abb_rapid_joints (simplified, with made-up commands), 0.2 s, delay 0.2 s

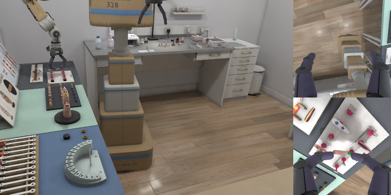R joints 26 83 -86 123 -36 -35 -26, 130 -428 828, 2 -1 -100, -73 68 -2, 37, tips 0 -26 130, 0 27 130. L joints 125 11 -104 90 -84 33 -103, 386 135 1186, 0 1 -100, 0 -100 -1, 126, tips 0 75 146, 0 -74 147. Torso joints 612. Base. Camera 1801 -176 1412, -88 19 -43, 18 98 5
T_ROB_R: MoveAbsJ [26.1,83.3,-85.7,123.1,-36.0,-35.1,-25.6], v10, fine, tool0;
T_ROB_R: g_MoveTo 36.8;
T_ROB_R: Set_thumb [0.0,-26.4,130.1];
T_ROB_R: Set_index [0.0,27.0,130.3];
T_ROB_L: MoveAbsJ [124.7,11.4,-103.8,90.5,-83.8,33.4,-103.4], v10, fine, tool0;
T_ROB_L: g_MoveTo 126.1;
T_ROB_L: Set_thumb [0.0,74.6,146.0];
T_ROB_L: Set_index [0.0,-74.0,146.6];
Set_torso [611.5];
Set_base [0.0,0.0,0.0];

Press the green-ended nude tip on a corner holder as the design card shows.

T_ROB_R: MoveAbsJ [37.6,68.2,-83.5,118.5,-58.2,-36.6,24.3], v400, fine, tool0;
T_ROB_R: g_MoveTo 21.7;
T_ROB_R: Set_thumb [0.0,-20.4,127.1];
T_ROB_R: Set_index [0.0,16.6,126.3];
T_ROB_L: MoveAbsJ [124.6,11.5,-103.7,90.8,-83.7,33.3,-103.1], v10, fine, tool0;
Set_torso [612.5];
